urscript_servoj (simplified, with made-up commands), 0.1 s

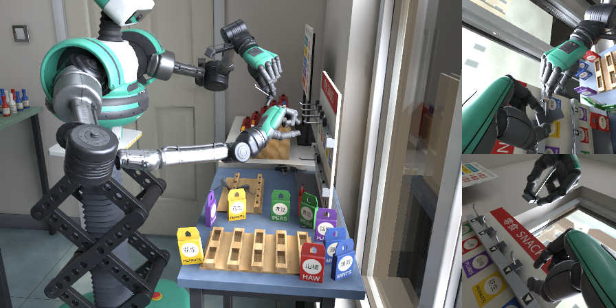R joints 52 62 -63 106 50 23 -9, 576 -108 273, 81 50 -31, -1 54 84, 6, tips 15 32 124, 16 62 125, 6 44 74, -10 40 66, -22 39 60. L joints 75 30 -51 115 56 -76 3, 504 -18 347, 42 -2 -91, -43 87 -22, 6, tips 15 -32 124, 15 -62 125, 6 -45 63, -10 -42 56, -22 -41 51. Torso joints 255. Base. Camera 527 -1213 583, -11 94 -33, 99 11 0
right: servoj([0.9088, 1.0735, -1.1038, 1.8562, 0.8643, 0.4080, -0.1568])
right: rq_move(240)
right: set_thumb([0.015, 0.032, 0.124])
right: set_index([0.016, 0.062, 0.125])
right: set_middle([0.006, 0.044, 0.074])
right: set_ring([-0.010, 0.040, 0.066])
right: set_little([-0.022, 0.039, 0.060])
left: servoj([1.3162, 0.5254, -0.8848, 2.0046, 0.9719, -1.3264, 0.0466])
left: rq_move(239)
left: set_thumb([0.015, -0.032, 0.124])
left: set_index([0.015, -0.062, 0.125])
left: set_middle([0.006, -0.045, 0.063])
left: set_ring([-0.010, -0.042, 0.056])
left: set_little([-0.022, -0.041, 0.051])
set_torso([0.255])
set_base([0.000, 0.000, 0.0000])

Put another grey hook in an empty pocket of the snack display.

right: servoj([1.2734, 1.1164, -1.4470, 1.8165, 0.5594, 0.2874, 0.2544])
right: rq_move(241)
right: set_thumb([0.015, 0.031, 0.124])
right: set_little([-0.021, 0.039, 0.060])
left: servoj([1.3786, 0.4852, -0.9362, 1.9411, 0.9385, -1.2638, -0.1602])
left: rq_move(255)
left: set_thumb([0.017, -0.044, 0.120])
left: set_index([0.018, -0.050, 0.122])
left: set_little([-0.021, -0.041, 0.052])
set_base([0.000, 0.000, -0.0001])
